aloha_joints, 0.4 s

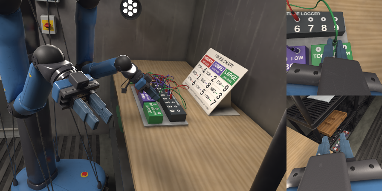R joints 17 0 143 0 -75 0, 524 -353 309, 89 -28 -37, -30 -95 0, 27. L joints -19 -12 129 -30 -77 36, 483 189 121, 70 27 -66, 36 -93 0, 10. Torso joints 677. Base. Camera 752 -704 581, -32 84 -44, 91 40 10
[-0.337, -0.211, 2.247, -0.521, -1.348, 0.637, 0.11, 0.297, 0.001, 2.501, -0.006, -1.306, -0.001, 0.29, 0.677, 0.000, 0.000, 0.000]

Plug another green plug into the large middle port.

[-0.342, -0.232, 2.212, -0.531, -1.302, 0.670, 0.00, 0.297, 0.001, 2.501, -0.006, -1.306, -0.001, 0.29, 0.677, 0.000, 0.000, 0.000]
